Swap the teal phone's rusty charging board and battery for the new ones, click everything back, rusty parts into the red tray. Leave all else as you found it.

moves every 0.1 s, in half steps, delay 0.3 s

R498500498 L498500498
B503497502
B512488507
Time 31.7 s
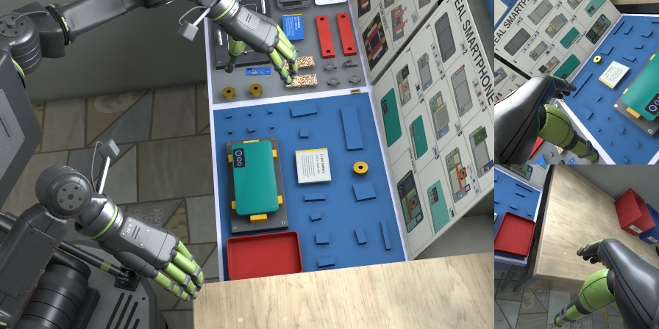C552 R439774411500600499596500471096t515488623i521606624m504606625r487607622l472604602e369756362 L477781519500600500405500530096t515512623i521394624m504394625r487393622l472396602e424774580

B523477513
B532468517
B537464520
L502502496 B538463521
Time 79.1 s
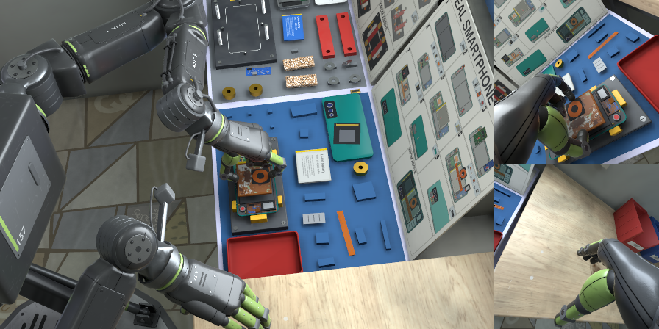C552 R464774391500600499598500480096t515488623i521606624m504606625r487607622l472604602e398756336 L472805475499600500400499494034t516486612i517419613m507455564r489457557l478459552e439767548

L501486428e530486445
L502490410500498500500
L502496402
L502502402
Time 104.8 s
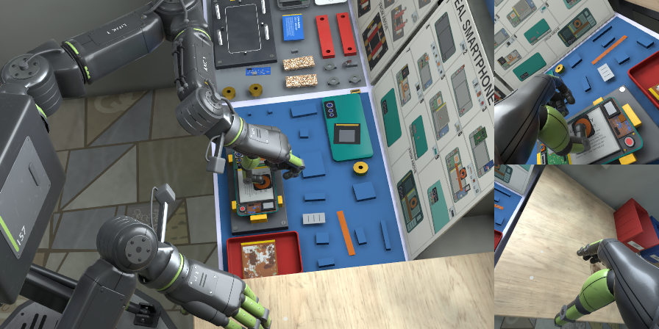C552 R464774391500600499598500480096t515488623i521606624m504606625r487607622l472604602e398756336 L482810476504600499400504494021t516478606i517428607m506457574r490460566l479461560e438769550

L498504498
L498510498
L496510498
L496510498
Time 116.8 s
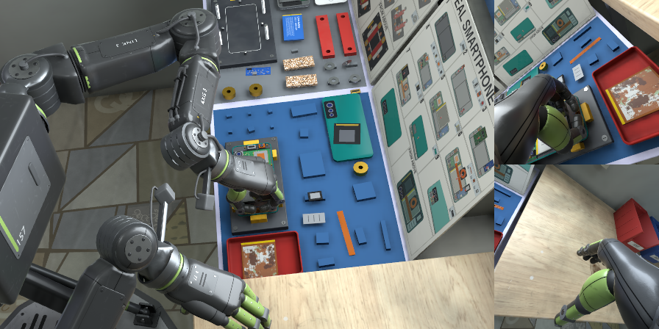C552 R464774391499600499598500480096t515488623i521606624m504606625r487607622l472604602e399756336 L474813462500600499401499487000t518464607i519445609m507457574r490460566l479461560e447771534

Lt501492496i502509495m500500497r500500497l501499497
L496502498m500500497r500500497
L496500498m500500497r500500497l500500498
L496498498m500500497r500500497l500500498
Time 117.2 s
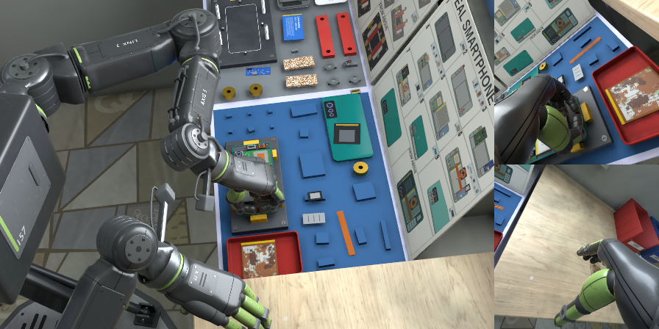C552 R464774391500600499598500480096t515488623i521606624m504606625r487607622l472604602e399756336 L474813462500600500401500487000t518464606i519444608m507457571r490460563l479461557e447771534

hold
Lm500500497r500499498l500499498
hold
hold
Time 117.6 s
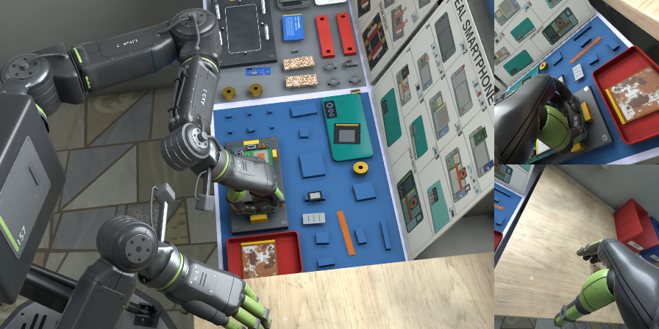C552 R464774391500600499598500480096t515488623i521606624m504606625r487607622l472604602e399756336 L474813462499600500401499487000t518464606i519444608m507457567r490460559l479461554e447770534

L496498496m500499498r499499499l500499499
L496496496
hold
L496494496m500499500r500499499l500499499
L496492496
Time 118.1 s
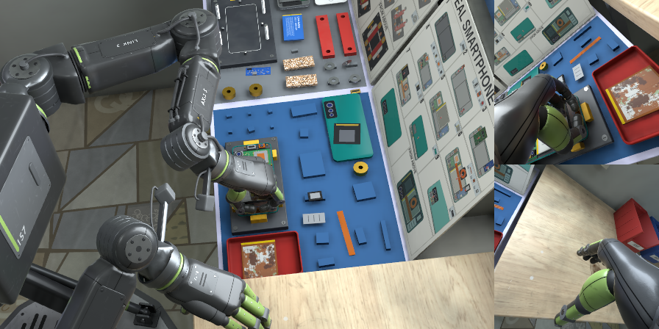C552 R464774391499600499598500480096t515488623i521606624m504606625r487607622l472604602e398756336 L474813462499600500401499487000t518463606i519444608m507456563r490459557l478459552e447770534

L496490498
L498490498
L498490498
L498486498
L498484498
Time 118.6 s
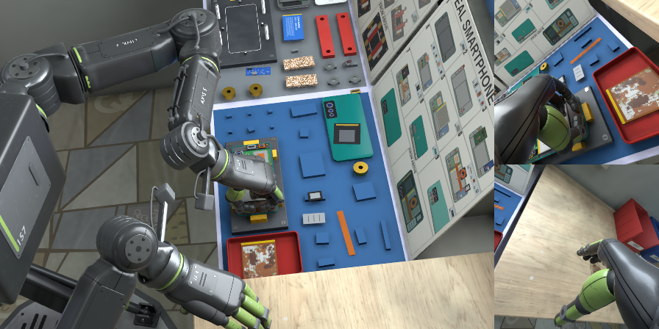C552 R464774391500600499598500480096t515488623i521606624m504606625r487607622l472604602e398756336 L473812462499600500401499487000t518464606i519444608m507455563r490458556l478458551e447770534

L498488498
L498496498
hold
hold
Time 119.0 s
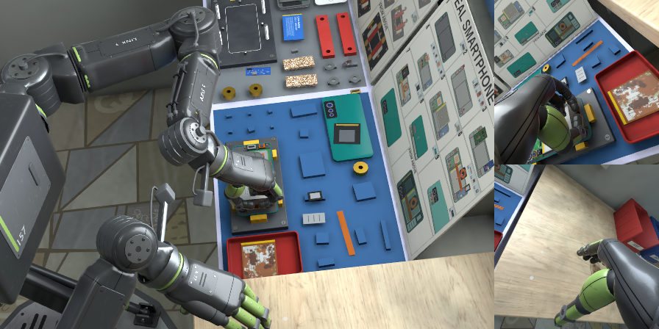C552 R464774391500600499598500480096t515488623i521606624m504606625r487607622l472604602e399756336 L473809462499600500401499487000t518464606i519444608m507455563r490458556l478458551e447769533

hold
L497492482
L498486462500498500500
Re510498508 L501488438500496500500e514474451
L500494422500496500500e515464439
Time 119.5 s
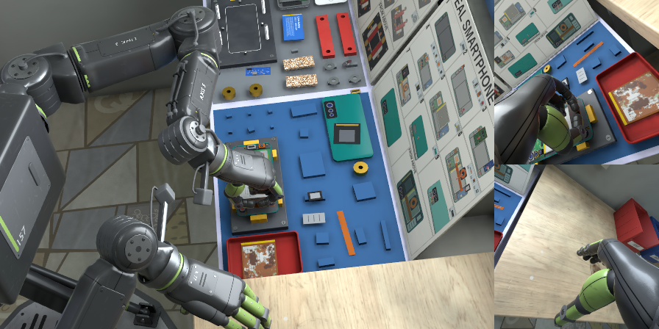C552 R464774391500600499598500480096t515488623i521606624m504606625r487607622l472604602e399756336 L473808462499600500401499487000t518464606i519444608m507455563r490458556l478458551e447768533

L500504418500496498500e513482433
L501514426
L500522450500498500500
L499528474500498500500
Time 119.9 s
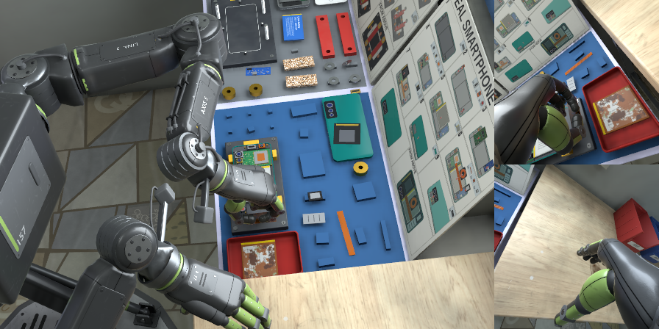C552 R464774391500600499598500480096t515488623i521606624m504606625r487607622l472604602e399756336 L474806450499600500401499485000t518464606i519444608m507455563r490458556l478458551e451763521

L498518490
hold
hold
hold
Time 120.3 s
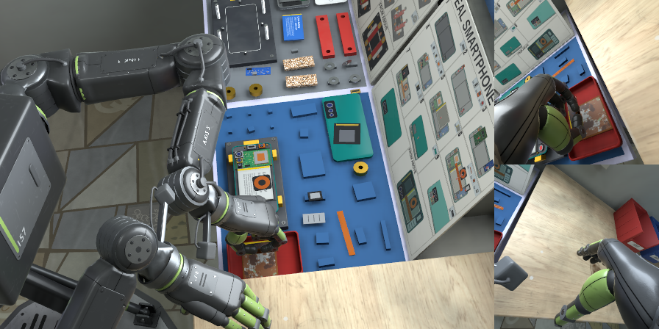C552 R464774391500600499598500480096t515488623i521606624m504606625r487607622l472604602e399756336 L474811438499600500401499483000t518464606i519444608m507455563r490458556l478458551e452765509

L500514494
L502528492500502500500
L500526494
L498516498
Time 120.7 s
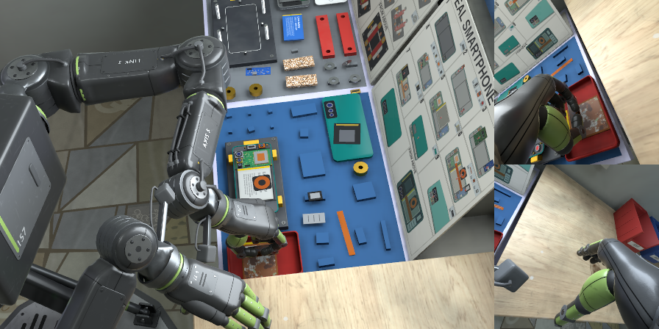C552 R464774391500600499598500480096t515488623i521606624m504606625r487607622l472604602e399756336 L474812438500600500401500483000t518464606i519444608m507455563r490458556l478458551e452765509

L498508498
hold
L498500498
hold
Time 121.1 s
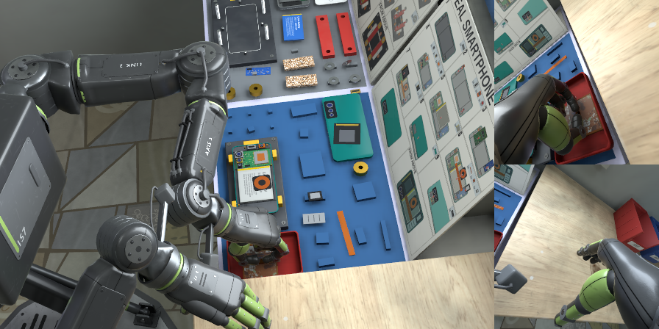C552 R464774391500600499598500480096t515488623i521606624m504606625r487607622l472604602e399756336 L475817437499600500401499484000t518464606i519444608m507455563r490458556l478458551e452768508

Lt501494497i501507496
Lt500498499i500502499
Lt500501500i500499500
Lt500504500i500497500
Lt500504501i500496500
Lt500501500i500496500m500500501r500500501l500500501
L498498498
hold
L498496498i499500500m500501504r500501502l500500501
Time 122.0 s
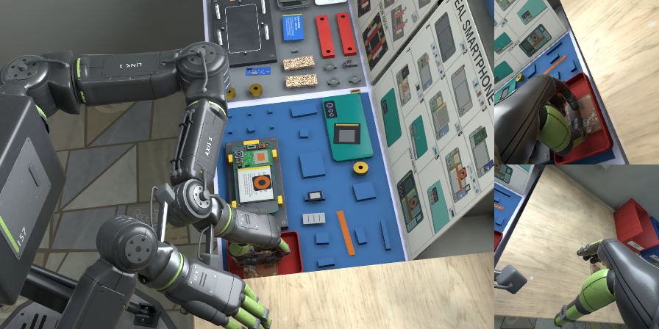C552 R464774391500600499598500480096t515488623i521606624m504606625r487607622l472604602e399756336 L475817437499600500401499484004t518467607i519441608m507455563r490458556l478458551e452768508

L498494498t500501500m500501507r500500504l501502504
L498492498m500501507r500501504
L498488498m499500505l501502505
L498484500m499500504r500500502
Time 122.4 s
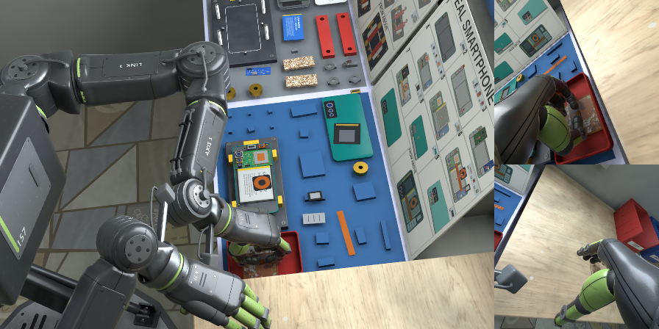C552 R464774391500600499598500480096t515488623i521606624m504606625r487607622l472604602e399756336 L475816437499600500401499484003t518466606i519439608m507456566r490458558l478458552e452768508

L498478500r500500502l501501503
L498472502r500500502l500500502
L497472520r500500502
L496478546500502500500r500500502l500500501e495488560
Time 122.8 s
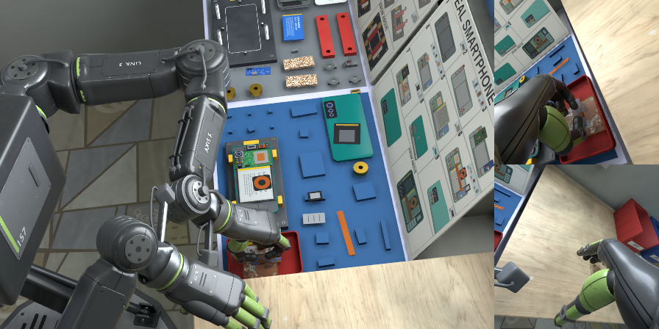C552 R464774391500600499598500480096t515488623i521606624m504606625r487607622l472604602e399756336 L475813437499600500401499484004t518467606i518440608m506456573r490459562l479461558e452767508

L497486574e488492587
L498494590r500501501e479496607
L494498598500502500500r500501501
L494492598
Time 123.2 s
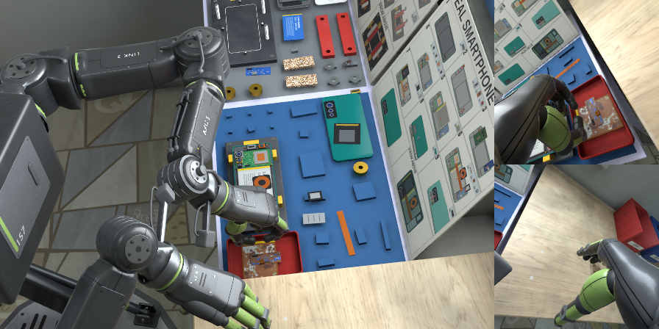C552 R464774391500600499598500480096t515488623i521606624m504606625r487607622l472604602e399756336 L474808445500600500401500485004t518467606i518440608m506456574r490459565l479461559e452764514

L496494598
L496496598
L497496600502502500500e435504605
L496496598e426500599
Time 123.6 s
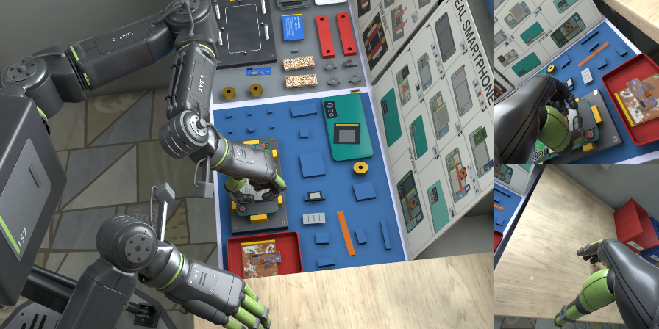C552 R464774392500600499598500480096t515488623i521606624m504606625r487607622l472604602e399757336 L474807467500600499401500486004t518467606i518439608m506456574r490460566l479461560e446764536

L496498598500502500500
L496500598
L496498598500502500500
L496502598
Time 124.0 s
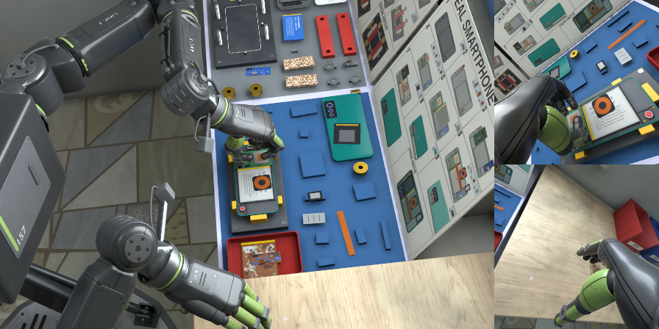C552 R464774391500600499598500480096t515488623i521606624m504606625r487607622l472604602e398756336 L474806489500600500401500487004t518467606i518440608m506456574r490460566l479461560e433764557

L496504598
L496502598502502500500
L496502598
L497504600
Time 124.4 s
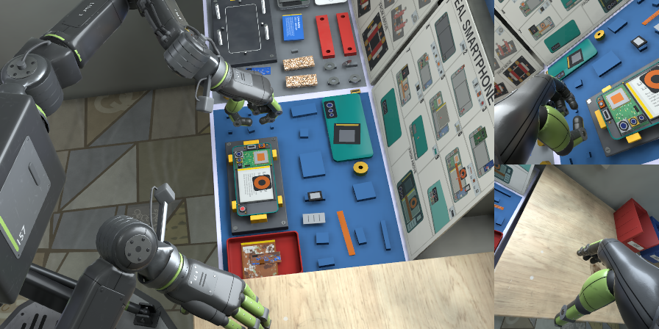C552 R464774391500600499598500480096t515488623i521606624m504606625r487607622l472604602e398756336 L473806508500600499401500488004t518467606i518439608m506456574r490460566l479461560e414766573

L496504598
L496504596500502500500
L496510590
L495518576e452504508
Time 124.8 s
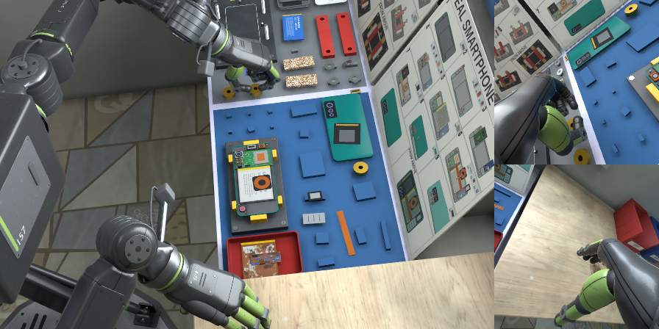C552 R464774391500600499598500480096t515488623i521606624m504606625r487607622l472604602e398756336 L473808534500600500401500489004t518467606i518439608m506456574r490460566l479461560e394767582

L496528548e470504505
L497528520e486502503
L498516504e494500502
Le500500500
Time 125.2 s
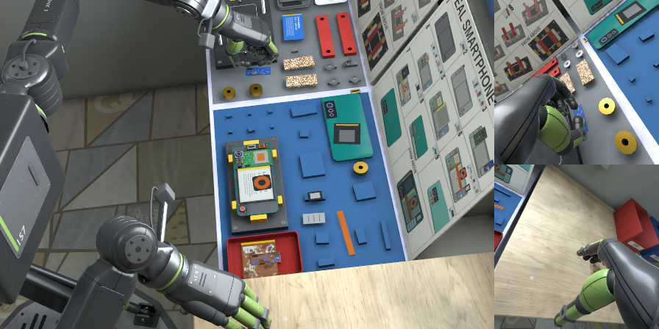C552 R464774391500600499598500480096t515488623i521606624m504606625r487607622l472604602e398756336 L473810551499600500401499490004t518467606i518439608m506456574r490460566l479461560e381767584

hold
hold
hold
L496514498500502500500
L494526498500504500500
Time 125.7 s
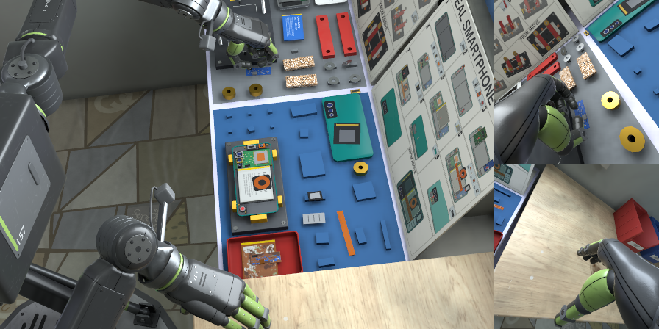C552 R464774391500600499598500480096t515488623i521606624m504606625r487607622l472604602e398756335 L473814554499600500401499490004t518467606i518439608m506456574r490460566l479461560e379767584

L494524498
L496516498
hold
hold
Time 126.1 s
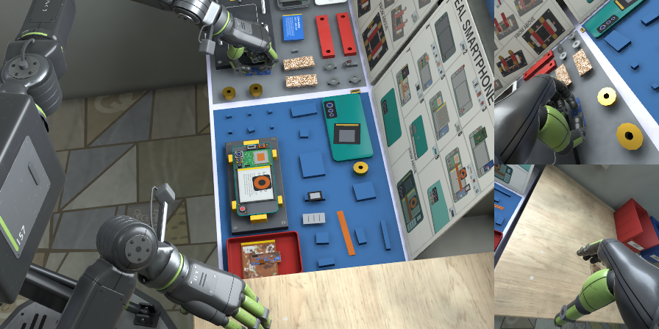C552 R464774391500600499598500480096t515488623i521606624m504606625r487607622l472604602e398756335 L472818554499600500400499492004t518467606i518440608m506456574r490460566l479461560e378767584

L496502498t500495500i500505500
hold
Li500505500
L498502498t500502500i501505500
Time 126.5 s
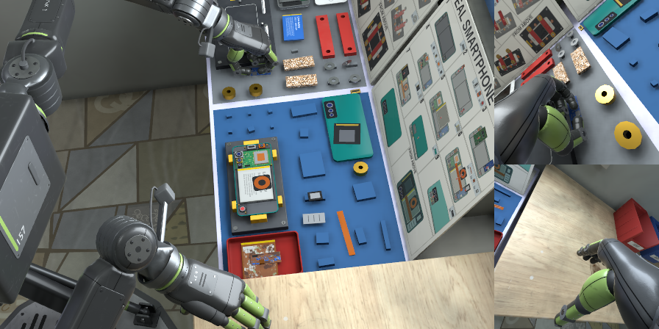C552 R464774391500600499598500480096t515488623i521606624m504606625r487607622l472604602e398756335 L472819554500600500400499492004t518467606i519440608m506456574r490460566l479461560e378767584

Li500501500
Lt500499498i500502498m500500499r500500499l500500499
Lt500494497i500503498m500500497r500500497l500500497
Lt501493497i501505497l501500497
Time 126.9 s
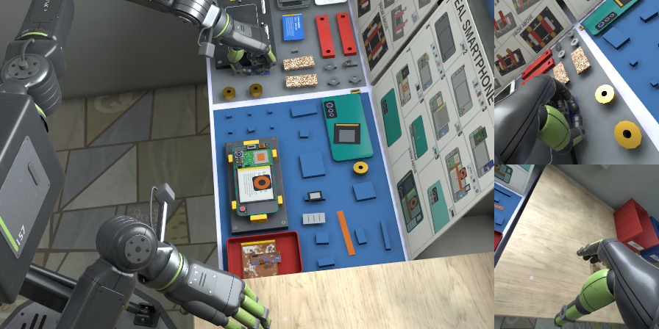C552 R464774391500600499598500480096t515488623i521606624m504606625r487607622l472604602e398756336 L472819554500600500400500492000t518465607i519445608m506456574r490460566l479461560e378767584

Lt501494497m500500497r500500497
Lt501493497i501507497m500500497r500500497l501499498
Lm500500497l501499498
L498498498m500500497r500500497l500500498
L498494498i501506497m500500497l500500498
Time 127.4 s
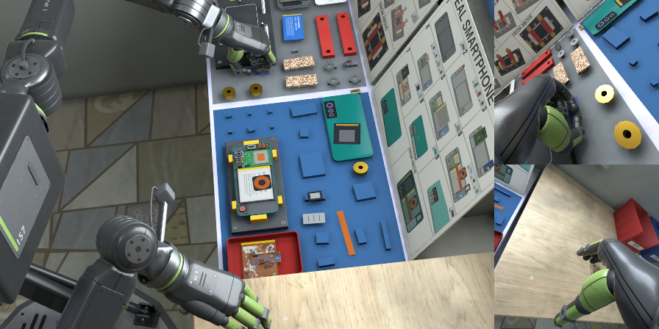C552 R464774391500600499598500480096t515488623i521606624m504606625r487607622l472604602e398756336 L472819554499600500400499492000t518465606i519445607m506456571r490460563l479461557e378767584

L498490498m500500497r500499497l500500498
L498486498
L498482498m500499497l500499498
L498480498r499499498
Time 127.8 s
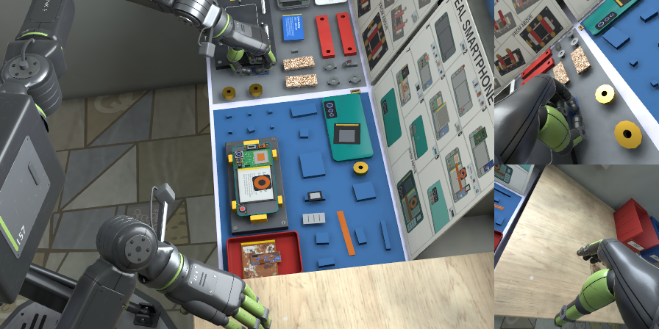C552 R464774391500600499598500480096t515488623i521606624m504606625r487607622l472604602e398756336 L472819554499600500400499492000t518465606i519445608m506456567r490460559l479460554e378767584

hold
hold
L498498496r500498499l500499499
hold
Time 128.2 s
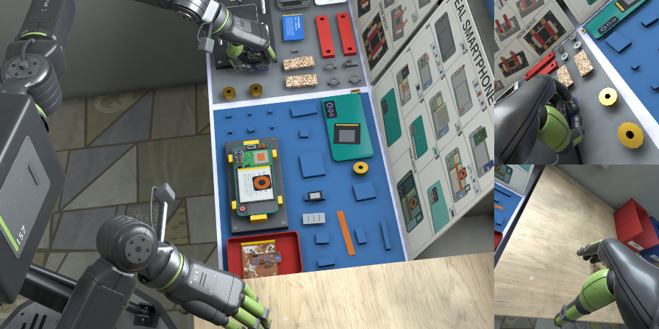C552 R464774391500600499598500480096t515488623i521606624m504606625r487607622l472604602e398756335 L472815554499600500400499492000t518465606i519445608m506455563r490459557l479459552e378767584

L498494496
L498474494
L497456484500500498500
L498458450
L500472416500498498500
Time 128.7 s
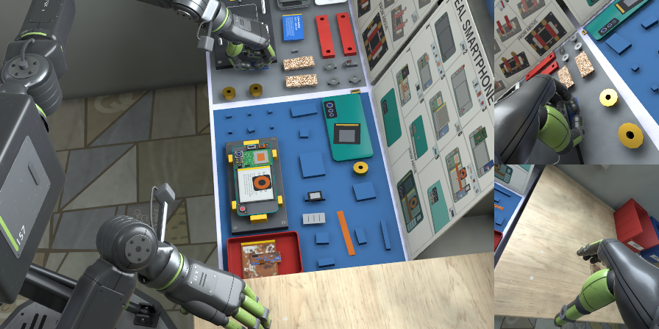C552 R464774391500600499598500480096t515488623i521606624m504606625r487607622l472604602e398756335 L472815554499600500400499492000t518465606i519445608m506455563r490457556l478458551e378767584

L501486400
L499492398500498500500
L499494396500496498500
L501494396
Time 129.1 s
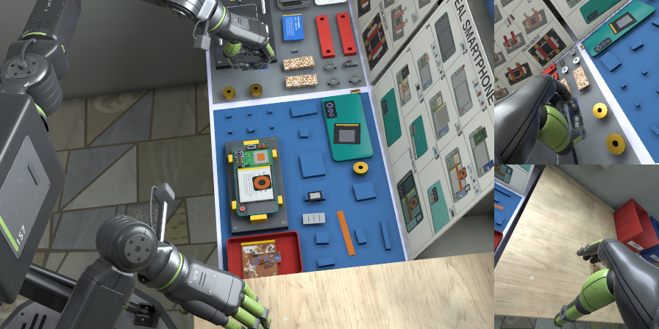C552 R464774392500600499598500480096t515488623i521606624m504606625r487607622l472604602e398756335 L472807547501600500400500491000t518465606i519445608m506455563r490457555l478458551e384767584

Re513494511 L501496396500498498500e585496466
L499496396e584494460
L499498396500498498500e584494452
L499504396e585498440
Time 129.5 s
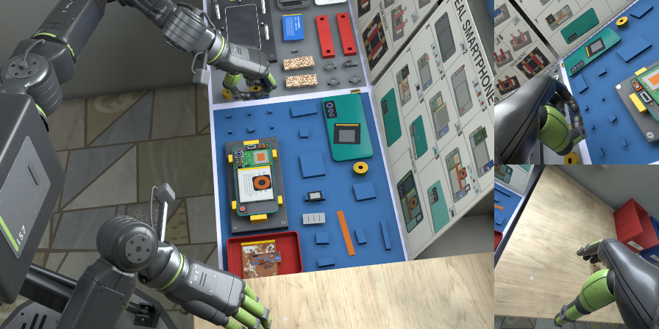C552 R464774391500600499598500480096t515488623i521606624m504606625r487607622l472604602e398756336 L473805521502600500401502489000t518465606i519445608m506455563r490457555l478458551e401767579

L499504396500498498500e581498434
L499504396500496498500e577500428
L499504396e570500421
L499504396500498498500e562502419
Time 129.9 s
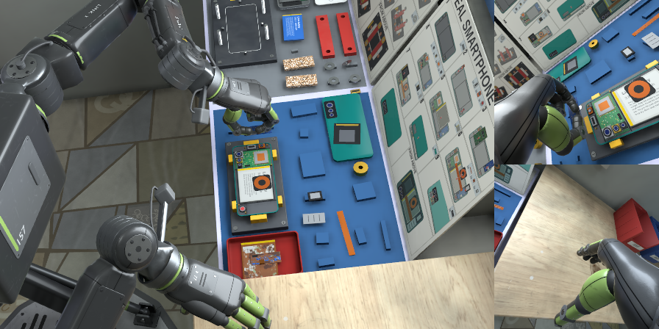C552 R464774391500600499598500480096t515488623i521606624m504606625r487607622l472604602e398756336 L473805499503600500401503487000t518465606i519445608m506455563r490457555l478458551e422765567

L500506402500498496500e552504416
L500510412e541508424
L499518438500498498500e522510451
L498522466
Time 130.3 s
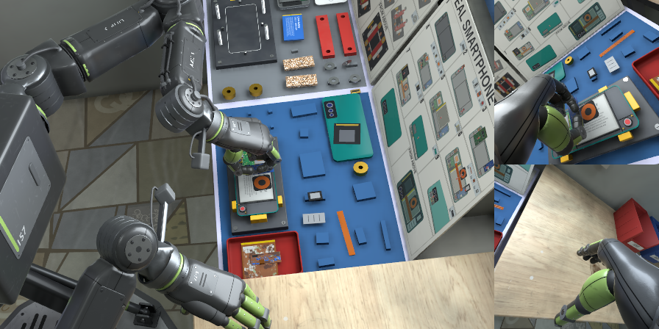C552 R464774391500600499598500480096t515488623i521606624m504606625r487607622l472604602e398756336 L474806476505600500401505485000t518465606i519445608m506455563r490457555l478458551e440765547

L495516486
hold
hold
hold
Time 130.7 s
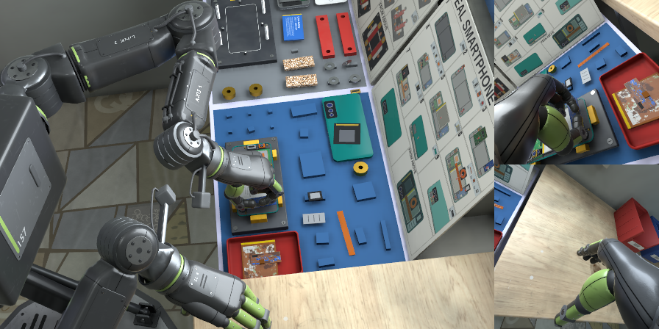C552 R464775391499600499598501480096t515488623i521606624m504606625r487607622l472604602e399757336 L474810463506600500402506483000t518465606i519445608m506455563r490457555l478458550e447766533

L498504498502504502500
L496506496504506502500
L496508496
L498508498
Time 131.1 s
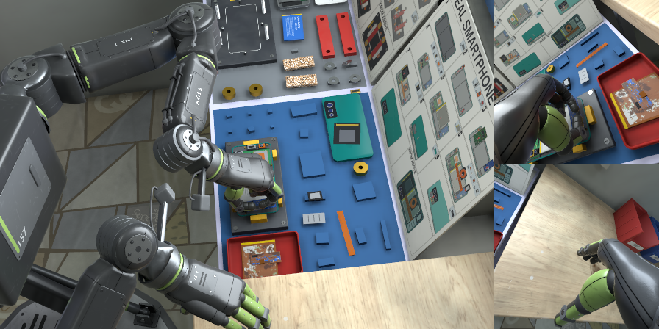C552 R464774391500600499598500480096t515488623i521606624m504606625r487607622l472604602e399756336 L474811462506600500401506484000t518465606i519445608m506455563r490457555l478458550e447766533

hold
Lt500494497i501507496
hold
hold
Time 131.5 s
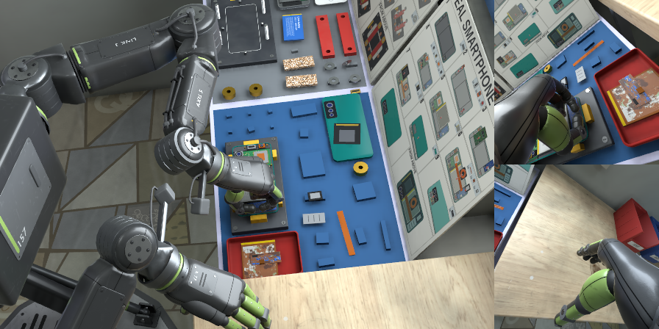C552 R464774391500600499598500480096t515488623i521606624m504606625r487607622l472604602e399757336 L474812462506600502401506486000t518465606i519445608m506455563r490457555l478458550e447767533

Lt500497499i501504498
Lt501500500i500501500
Lt500502500i499498500
Lt500504500i499496500
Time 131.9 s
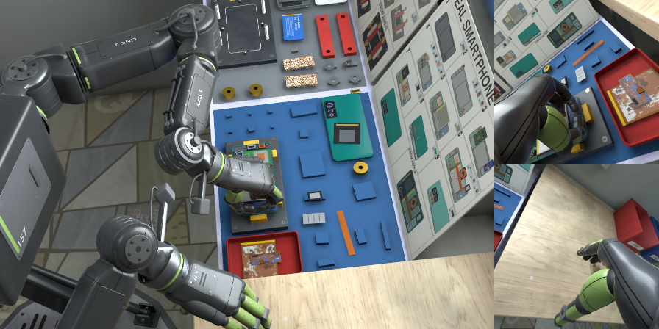C552 R464774391500600499598500480096t515488623i521606624m504606625r487607622l472604602e399757336 L474812462506600502401506486000t517465606i519445608m506455563r490457555l478458550e447767533

Lt500503500i499495500m500500501r500501501l500500501
Lt501500500m500501505r500502504l500502504
Lt500499500
L498498498l501501502
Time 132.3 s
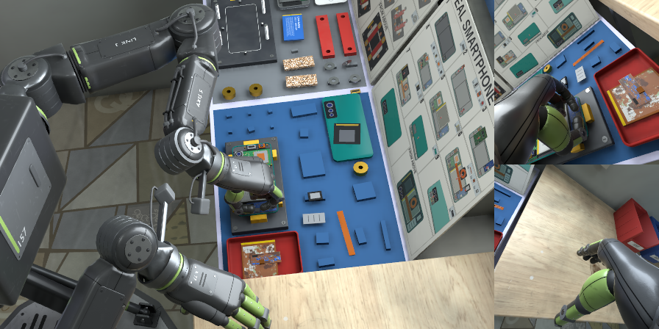C552 R464774391500600499598500480096t515488623i521606624m504606625r487607622l472604602e399756336 L474812462506600502401506486004t517467606i518442608m506455563r490457556l478458551e447767533

L498494498m500500502r500500502l501500502
L498486498m500501503r500500503l501501502
L508488502500506500500m500500505r500500503l500501504
L526498509498512500500m500500505r500500503
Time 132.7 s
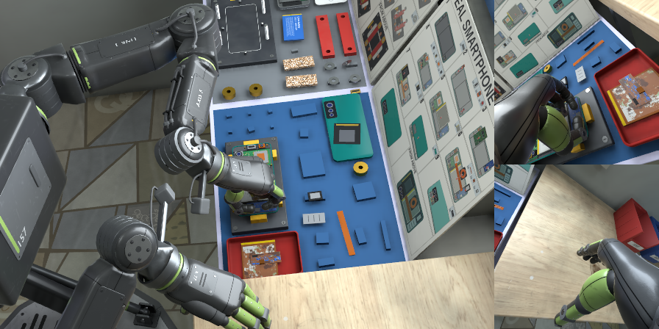C552 R464774391500600499598500480096t515488623i521606624m504606625r487607622l472604602e399756336 L474812462505600502401506486004t518467606i518440608m506456568r490459560l478460554e447767533

L529504511498512500500m500500502
L514504505m500500502r500500502l501500502
L502500500500502500500
hold
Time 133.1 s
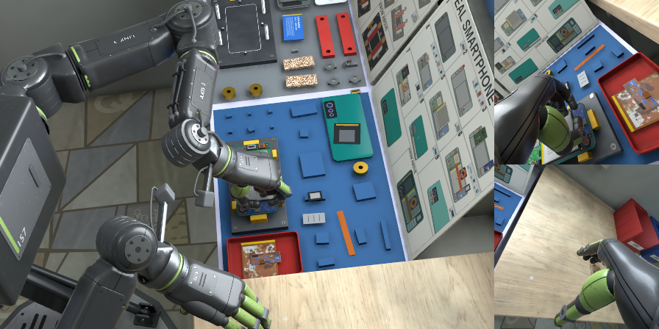C552 R464774391500600499598500480096t515488623i521606624m504606625r487607622l472604602e399756336 L478811463505600501401505492003t518467606i518440608m506457573r490459563l478461558e446767536

Lr500501501
L498502498
L498508498
L496512498
L496510498
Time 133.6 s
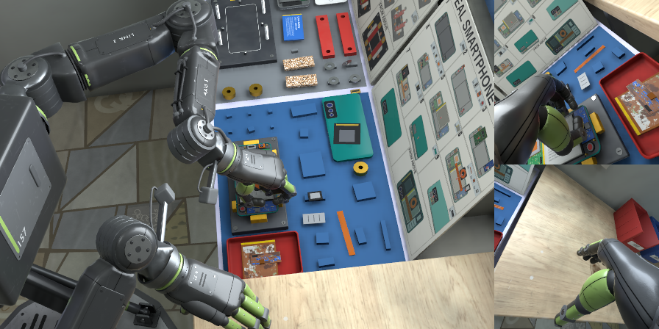C552 R464774391500600499598500480096t515488623i521606624m504606625r487607622l472604602e399757336 L479811464505600500400505494003t518467606i518440608m506457574r490459565l479461560e445767537

L498508498
L498512498
L498514498t500501502
L498516498
